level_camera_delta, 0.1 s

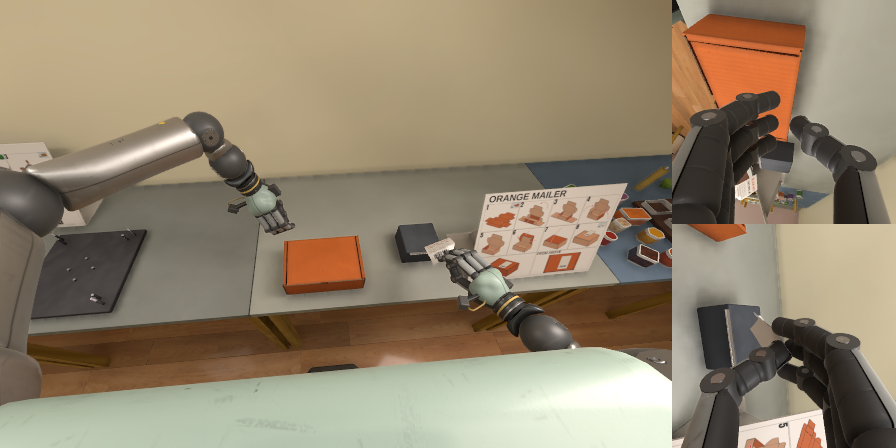R 293 562 296, -43 28 86, -2 -95 30, 0, tips 0 -5 142, 23 -1 144, 0 7 147, -23 -1 143. L -149 575 416, 39 92 -6, -8 10 99, 10, tips 0 15 145, 23 -13 147, 0 -13 147, -23 -13 146. Base. Head -5 54. Camera 761, 0 81 58, 100 0 0

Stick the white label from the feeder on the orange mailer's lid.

R465498504500500500500t500512493i500495498m500480489r500499499 L523508505480504514501t500500500i500500500m500500500r500500500
